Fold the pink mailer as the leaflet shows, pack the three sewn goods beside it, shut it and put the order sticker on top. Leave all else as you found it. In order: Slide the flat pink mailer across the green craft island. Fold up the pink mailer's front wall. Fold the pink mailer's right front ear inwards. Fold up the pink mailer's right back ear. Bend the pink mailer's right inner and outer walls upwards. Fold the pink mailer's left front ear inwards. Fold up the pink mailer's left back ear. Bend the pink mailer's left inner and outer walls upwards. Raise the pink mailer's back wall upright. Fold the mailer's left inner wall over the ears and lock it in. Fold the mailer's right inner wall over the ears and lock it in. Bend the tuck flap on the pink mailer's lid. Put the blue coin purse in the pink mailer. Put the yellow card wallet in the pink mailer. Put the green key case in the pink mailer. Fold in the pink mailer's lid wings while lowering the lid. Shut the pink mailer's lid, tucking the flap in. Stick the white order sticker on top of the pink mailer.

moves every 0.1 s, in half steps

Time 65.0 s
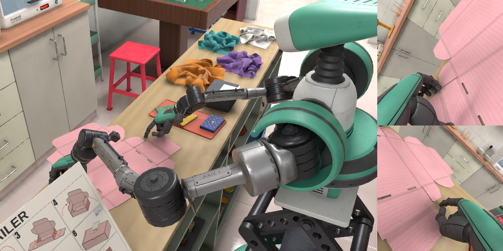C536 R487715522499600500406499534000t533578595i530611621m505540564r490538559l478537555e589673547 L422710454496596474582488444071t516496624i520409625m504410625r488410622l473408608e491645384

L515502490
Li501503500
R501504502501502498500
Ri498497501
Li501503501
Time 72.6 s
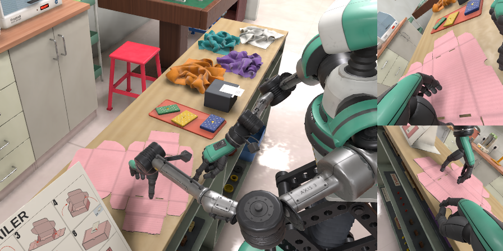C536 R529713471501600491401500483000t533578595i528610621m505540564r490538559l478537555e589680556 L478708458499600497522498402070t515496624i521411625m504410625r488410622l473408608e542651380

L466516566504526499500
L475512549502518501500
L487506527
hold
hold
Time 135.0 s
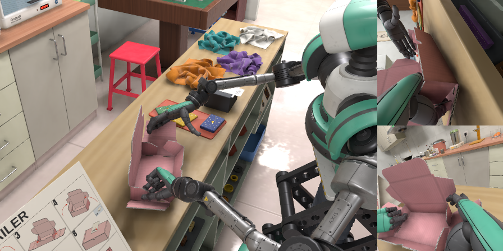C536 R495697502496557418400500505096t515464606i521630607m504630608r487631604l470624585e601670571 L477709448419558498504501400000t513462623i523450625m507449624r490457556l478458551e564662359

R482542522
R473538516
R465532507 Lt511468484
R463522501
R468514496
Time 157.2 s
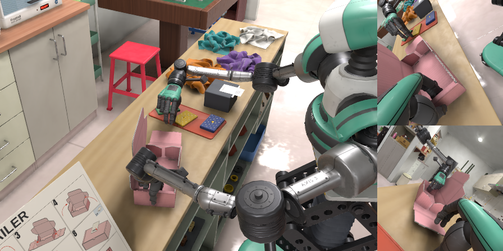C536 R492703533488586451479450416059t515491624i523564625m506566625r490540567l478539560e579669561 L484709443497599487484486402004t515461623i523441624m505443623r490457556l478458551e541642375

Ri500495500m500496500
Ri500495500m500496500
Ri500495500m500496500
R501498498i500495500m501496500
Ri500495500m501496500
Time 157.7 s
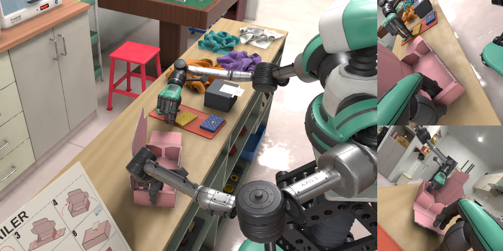C536 R492703533488586451479450416053t515491624i523557625m506560625r490540567l478539560e579669561 L484709443497599487484486402004t515461623i523441624m505443623r490457556l478458551e541642375

Ri500495500m500495500
Ri500495500m500495500
Rm500495500
Rm500495500
Rt500508502i499496499m500498499r500500499l501500499
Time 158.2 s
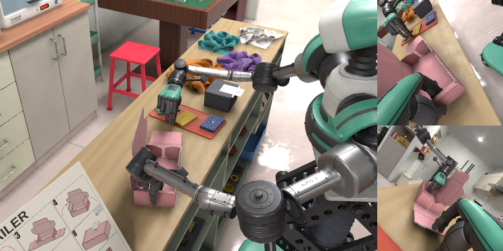C536 R492703533488586451479450416045t515491624i524550626m507552625r490540567l478539560e580669561 L484709443497599487484486402004t515461623i523441624m505443623r490457556l478458551e541642375

Rt500502500i500500499m500499500
Rt500505500m500499500
hold
Rt500504500
Rt500504500
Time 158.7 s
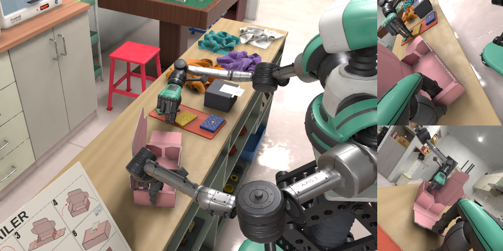C536 R492703533488586451479450416035t515498625i522546624m506550625r490540566l479539559e580669561 L484709443497599487484486402004t515461623i523441624m505443623r490457556l478458551e541642375

Rt500504500
Rt500504499
Rt500504499
Rt500507500
Rt499508500
Rt500508500
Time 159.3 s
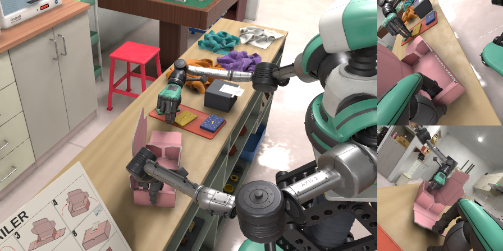C536 R492703533488586451479450416025t515508624i522546624m506550625r490540566l479539559e580669561 L484709443497599487484486402004t515461623i523441624m505443623r490457556l478458551e541642375

Rt500511500
Rt500512500
Rt500511500 Lt502472486m500512495
Rt500510500
Rt500508500
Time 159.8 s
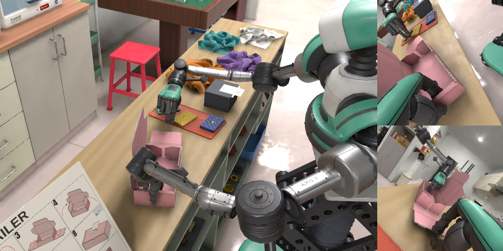C536 R492703533488586451479450416009t515524624i522546624m506550625r490540566l479539559e580669561 L484709443497599487484486402004t516461623i523441624m506443623r490457556l478458551e541642375

R500500500t500507500
R498506499t500507500
R496514501502498501500t500506500
R492524500t500506500
R490530499500496500500t500506500
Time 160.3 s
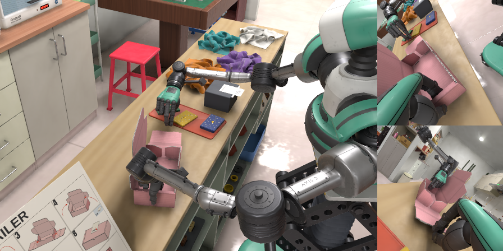C536 R491707533489587452480450416000t515535624i522546624m506550625r490540566l479539559e578669559 L484709443497599487484486402004t516461623i523441624m506443624r490457556l478458551e541642375

R488534499500496500500t500506500
R488534497500496500500t500506500
R491522487t500507500
R495508478500498500500t500505498i500501500m500498499
R499498473t500505498r500500498l500500499
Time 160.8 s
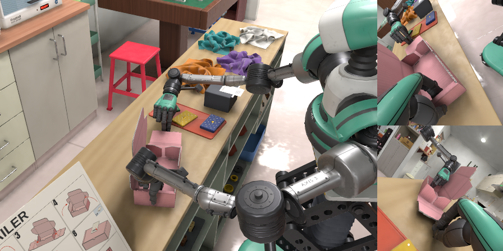C536 R489712530490587451483450415000t515539625i523548625m507550625r490540566l479539559e572668555 L484709443497599487484486402004t516461623i523441624m506443624r490457556l478458551e541642375

R499494471i500501500m500499500
R501478471500498500500t501503499i502506502m500502501r500500499e511506507
R504462468498494501500i501504500m500506502r500500501e510500511
R506456462498492501500t500498499i502510501m501513503r500500502l500500501e506502508
R505460456496492501500t500502499i501505500m501509503 Lt502469485m499510495
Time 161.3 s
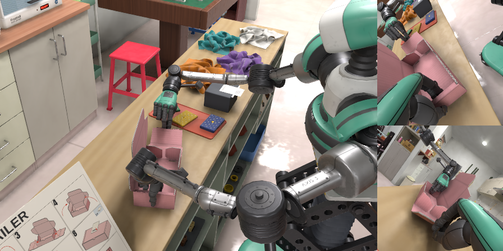C536 R489705525490586450485449415000t515537625i523549625m506546622r490540565l479539559e575669557 L484709442497599486485486402004t515462623i523443624m506444623r490457556l478458551e542642375

R505466450494492498500t500497500i502513500m501516504
R504470447492492500500t500499500i501510500m500513504
R504476447492492500500t500493500i500511500m500518503
R504480447489492501500t500497500i499502500m500511502
R504486445487490501500t500493500i499504500m500512500
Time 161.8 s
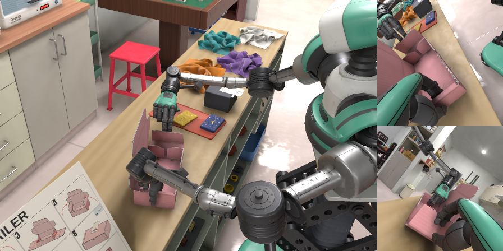C536 R490697510494582443492443419018t515533624i524563625m506568626r490540566l478539559e574671554 L484709443497599486484486402004t515462623i523443624m506444623r490457556l478458551e541643375

R502494445487490501500t500496500i500501500m500506499
R500500452489494501500t500496500i500503500m500505499
R499504465492498500500t500497500i500502500
R499508473494500500500m500501500
R498512475t500498500i500502500m500500501
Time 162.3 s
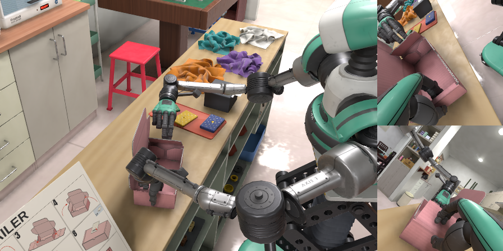C536 R491698500496577436495436423027t515527624i524566625m506573625r490540566l478539559e573673549 L484709443497599486484486402004t515462623i523443624m506444623r490457556l478458551e541643375

R499514473498500499500m500498501
R498516475t500497500i500503500m500499501
R500518477511500499500m500499500
R499520479525500498500t500499500i500501500m501499500
R498516483532500498500m501499501
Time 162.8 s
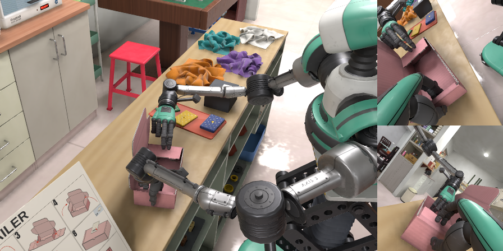C536 R490702494496583444495444417030t515525624i524569625m506571625r490540566l478539559e572674547 L484709443497599486484486402004t515462623i523443624m506443623r490457556l478458551e541643375

R499512489532500498500
R500510494530500497500m500498501e494486515
R499510496530500497500t500501500i500501500m500499500e492484514
R500510494530500497500t501505499i500499500m499497499
R500508494533500498500t501507499i500497500m499496499r500500498l501500498
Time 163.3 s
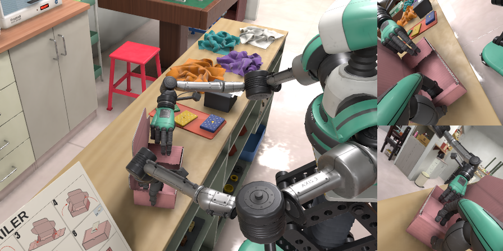C536 R490705493498595468494468405027t515527624i524569625m506569625r490540566l478539559e570671549 L484709443497599486484486402004t515462623i523443624m506443623r490457556l478458551e541643375

R498508493535500499500m500496499r500500497
R498508493535500499500m500496499l501500498
R500510492536500497500t500504499i499497499m500496499r500501498l500501498
R500512492536500497500t500503499m500498499 Li499511496m499512494
R499518489536500497500t500501500i500499500m500500501r500500499l500500501
